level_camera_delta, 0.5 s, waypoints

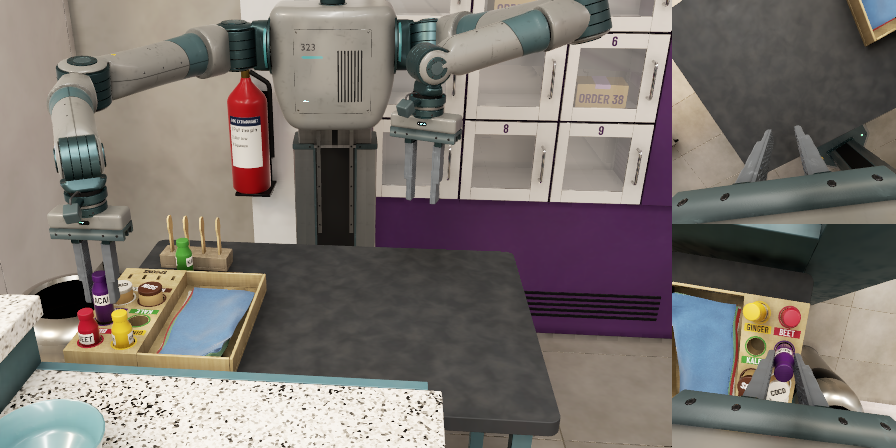R -424 639 1110, 0 100 0, -100 0 9, 32. L 168 532 1311, -1 100 -1, -90 0 44, 38. Base. Camera 731, 0 41 91, 100 1 0

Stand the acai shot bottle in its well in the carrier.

R500508500500500500498 L500500500500500500500 B500500500
